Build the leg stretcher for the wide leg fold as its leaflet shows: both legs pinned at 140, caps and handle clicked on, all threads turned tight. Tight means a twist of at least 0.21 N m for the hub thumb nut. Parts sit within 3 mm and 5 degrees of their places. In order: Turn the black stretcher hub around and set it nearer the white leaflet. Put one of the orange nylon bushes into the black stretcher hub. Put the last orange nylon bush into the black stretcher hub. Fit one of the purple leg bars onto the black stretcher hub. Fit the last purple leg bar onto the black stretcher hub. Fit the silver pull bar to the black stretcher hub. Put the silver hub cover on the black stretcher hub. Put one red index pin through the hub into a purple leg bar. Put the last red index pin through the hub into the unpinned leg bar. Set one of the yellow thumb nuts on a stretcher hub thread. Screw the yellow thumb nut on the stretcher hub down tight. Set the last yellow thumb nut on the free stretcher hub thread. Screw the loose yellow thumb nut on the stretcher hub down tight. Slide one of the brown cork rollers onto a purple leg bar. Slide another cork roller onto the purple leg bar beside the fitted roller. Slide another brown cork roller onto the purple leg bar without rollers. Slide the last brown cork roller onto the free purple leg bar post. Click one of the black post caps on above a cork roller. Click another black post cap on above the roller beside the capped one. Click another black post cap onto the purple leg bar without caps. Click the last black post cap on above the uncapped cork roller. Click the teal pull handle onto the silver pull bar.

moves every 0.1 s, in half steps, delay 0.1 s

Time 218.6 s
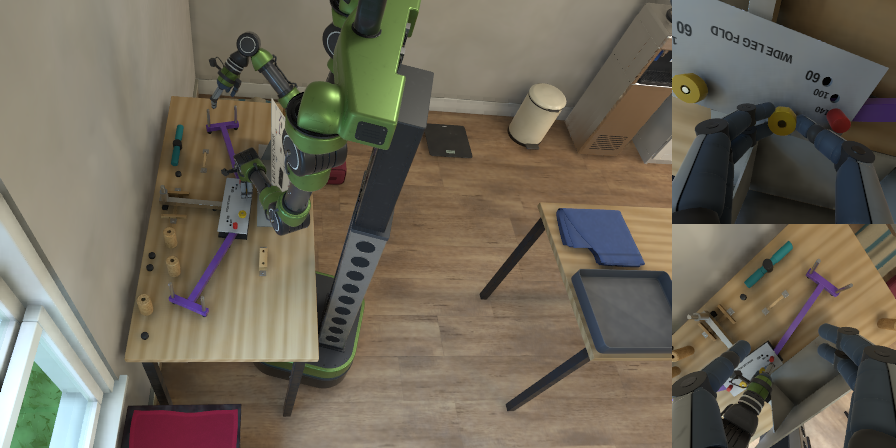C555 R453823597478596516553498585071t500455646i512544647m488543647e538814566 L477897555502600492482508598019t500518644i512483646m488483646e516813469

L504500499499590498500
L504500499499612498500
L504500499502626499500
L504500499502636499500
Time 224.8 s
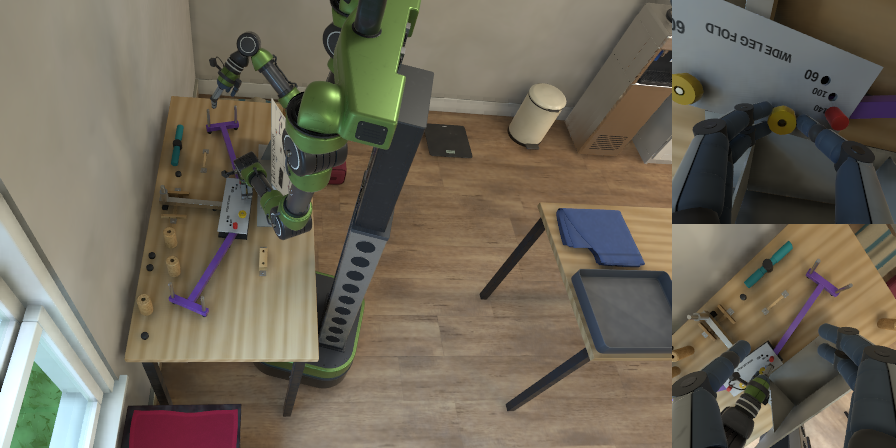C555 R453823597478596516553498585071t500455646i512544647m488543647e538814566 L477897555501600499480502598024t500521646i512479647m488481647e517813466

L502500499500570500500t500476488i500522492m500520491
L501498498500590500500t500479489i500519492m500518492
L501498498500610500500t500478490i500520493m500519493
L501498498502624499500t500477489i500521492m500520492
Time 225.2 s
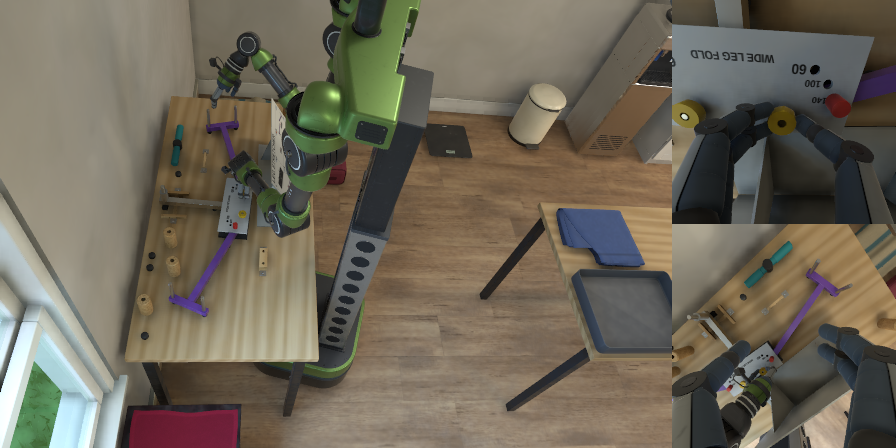C555 R453823597478596516553498585071t500455646i512544647m488543647e538814566 L477897555501600497513503599019t500519645i512481646m488483646e515813468

L501498498502634499500t500473487i500523491m500522491
L501498498502638499500
L501496498501638498500
L501496498501638498500t500474487i500522491
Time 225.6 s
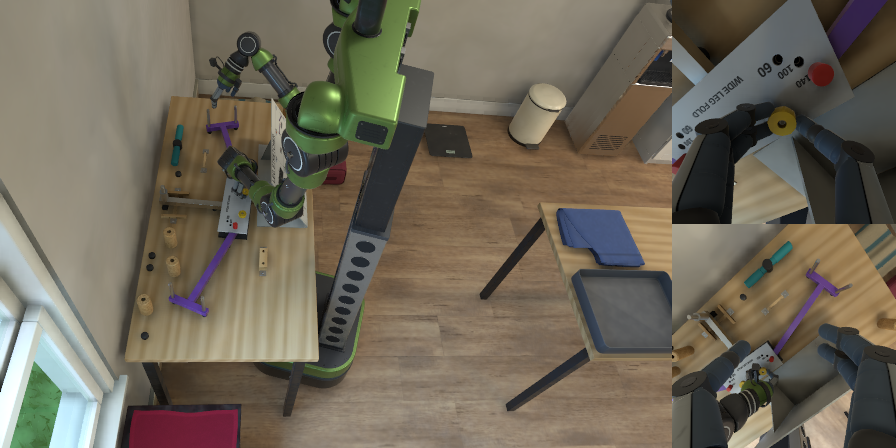C555 R453823597478596516553498585071t500455646i512544647m488543647e538814566 L477898554498600498573503568019t500519644i512482646m488483646e509810476

L499496498499638498500
L499496498499638498500
L499496498499638498500
L499496498499638498500
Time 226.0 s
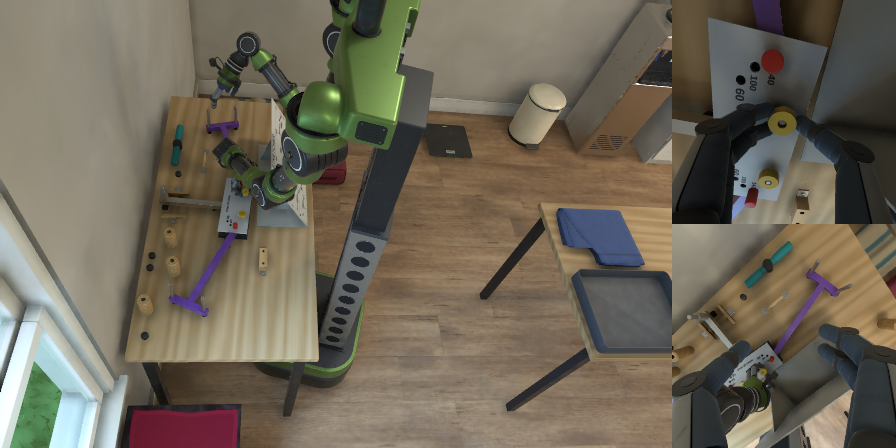C555 R453823597478596516553498585071t500455646i512544647m488543647e538814566 L477898554498600500600502500019t500519644i512482646m488483646e502805488

L499496498498640501500
L500496500498640501500
L500496500498640501500
L500496500498638501500
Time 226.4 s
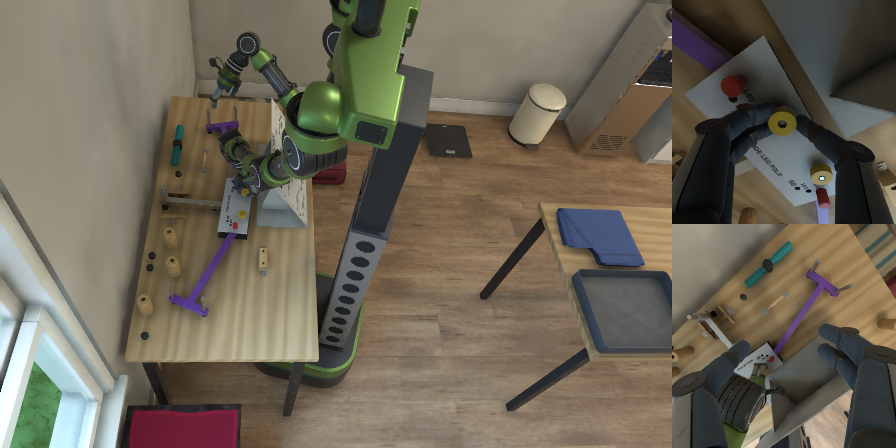C555 R453823597478596516553498585071t500455646i512544647m488543647e538814566 L477898554499600502573502432019t500519644i512482646m488483646e500799498

L500496500498630501500
L500496500499620502500
L500496500501596502500
L500496500501572502500
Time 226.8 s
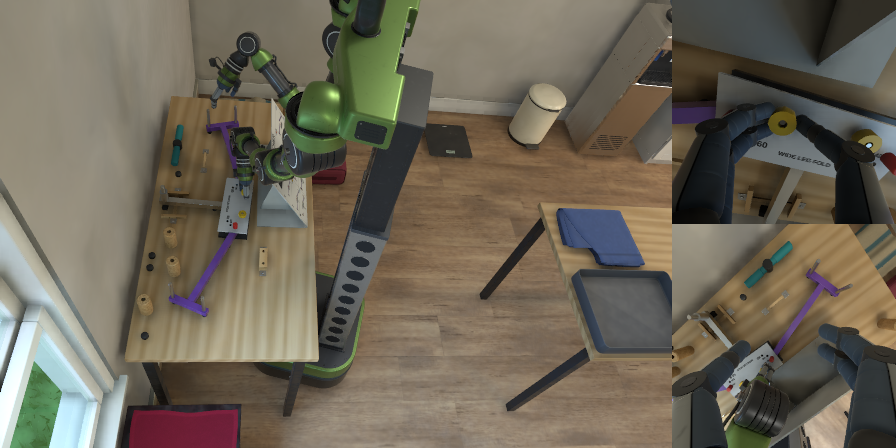C555 R453823597478596516553498585071t500455646i512544647m488543647e538814566 L476898554501600502511502401019t500519644i512482646m488483646e504798501

L500496500501542502500
L502496499499522502500
hold
hold
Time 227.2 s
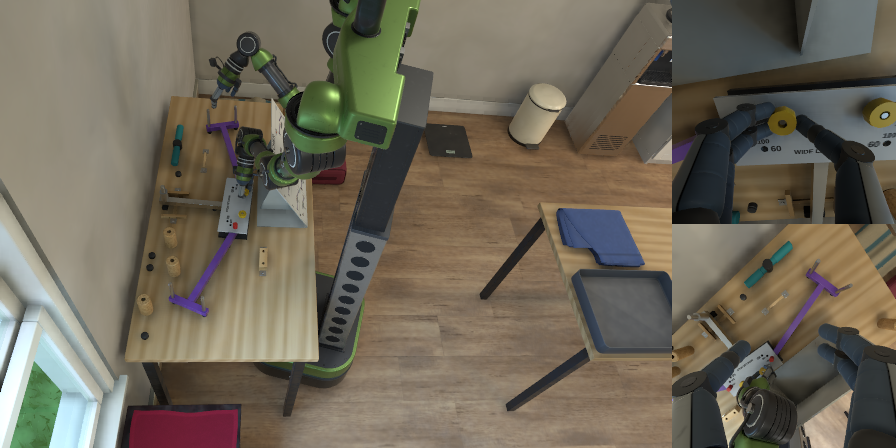C555 R453823597478596516553498585071t500455646i512544647m488543647e538814566 L476898554501600502480502402019t500519644i512482646m488483646e506800499

Lt500475488m500521491
hold
Lt500487495i500511496m500511496
L502498499501498502500t500499500i500501500m500501500
L502496499501492502500t500501500i500499500m500499500
L502496499501484502500t500502500i500497500m500497500
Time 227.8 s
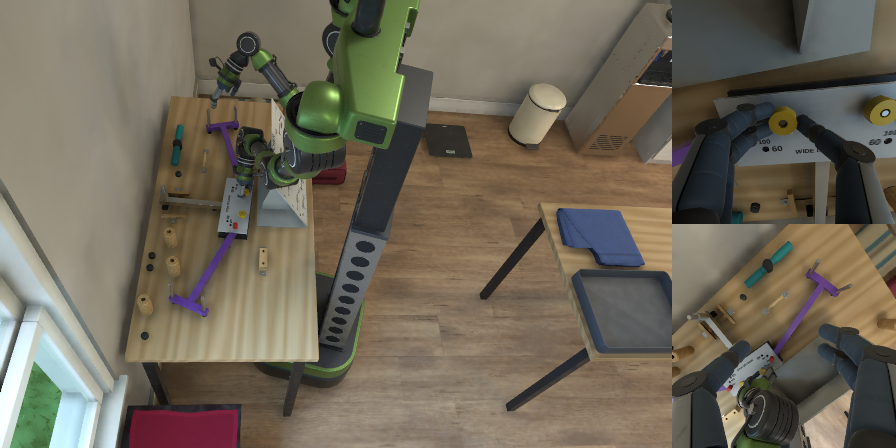C555 R453823597478596516553498585071t500455646i512544647m488543647e538814566 L476898554501600501479501402021t500520645i512482646m488483646e507800499

L501494498501472502500t500502500i500496500m500496500
L501494498500460500500t500505500i500494500m500493500
L501494498500440500500t500506500
L501496498500420500500t500503500
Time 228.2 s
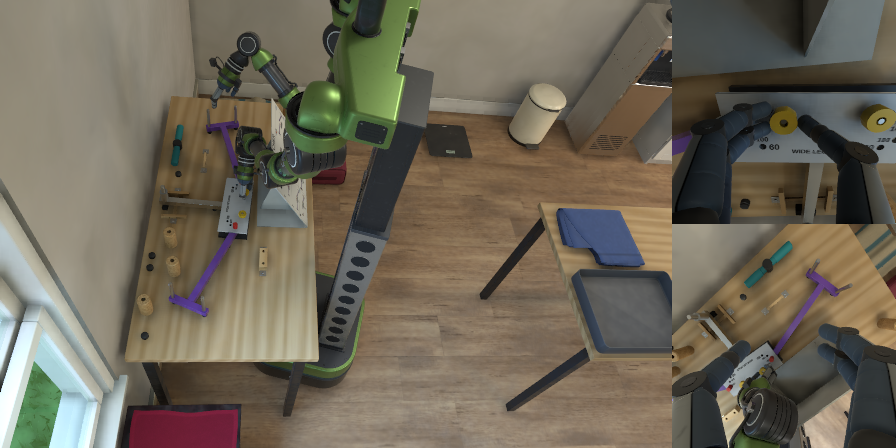C555 R453823597478596516553498585071t500455646i512544647m488543647e538814566 L477897554500600502491502400029t500524645i512478647m488478647e506799500

L501498498500400500500i500498500
L501498498500382500500m500499500
L503498497500372500500
L503498497500366500500
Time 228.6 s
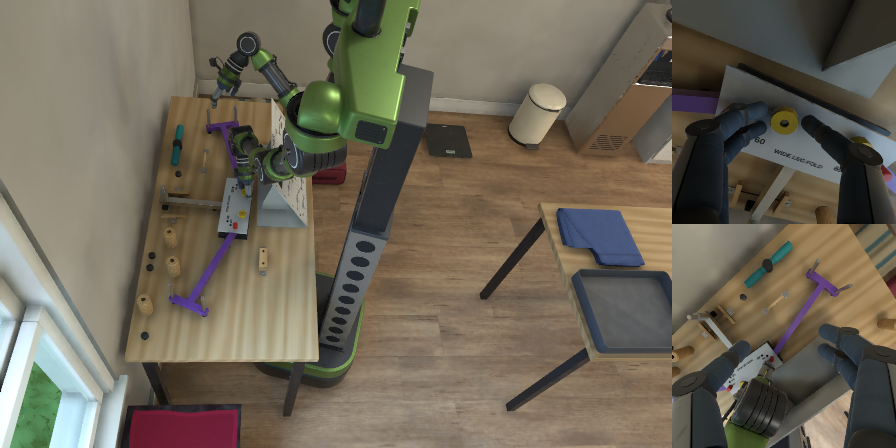C555 R453823597478596516553498585071t500455646i512544647m488543647e538814566 L477897554499600502539502408036t500527645i512474647m488474647e502797501

L503498497500364500500
L503498497499362498500
L504498499499362498500
L504498499499362498500
